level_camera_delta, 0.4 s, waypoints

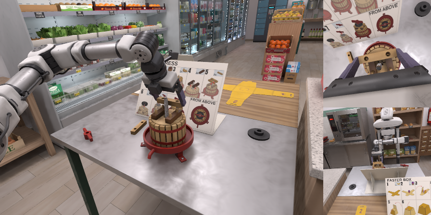R 8 263 613, 26 88 39, 82 0 -57, 103. Camera 449, -3 43 90, 100 7 0

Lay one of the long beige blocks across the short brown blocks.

R498502496500500500487
